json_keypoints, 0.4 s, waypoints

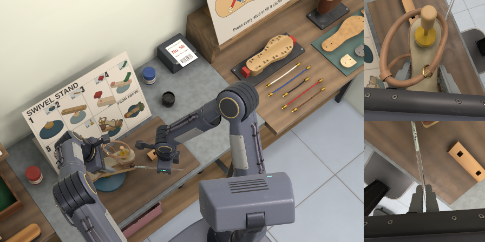R 399 -133 917, -1 0 -100, 72 -70 -1, 5. L 528 10 927, -21 -46 -86, -91 41 0, 51. Base. Camera -161 325 2590, 35 -32 -88, -62 -78 4
{"right": {"points": [400.4, -133.1, 1037.1, 389.9, -124.4, 917.2, 408.0, -142.0, 917.0]}, "left": {"points": [553.3, 64.6, 1030.5, 496.2, 24.3, 926.7, 560.7, -5.1, 926.8]}, "base": [0.0, 0.0, 0.000]}

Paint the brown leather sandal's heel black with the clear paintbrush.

{"right": {"points": [392.9, -130.4, 1040.5, 384.9, -124.3, 920.5, 399.2, -138.2, 920.5]}, "left": {"points": [553.3, 64.6, 1029.5, 503.7, 21.2, 925.8, 551.2, -1.2, 925.8]}, "base": [0.1, -0.1, 0.000]}
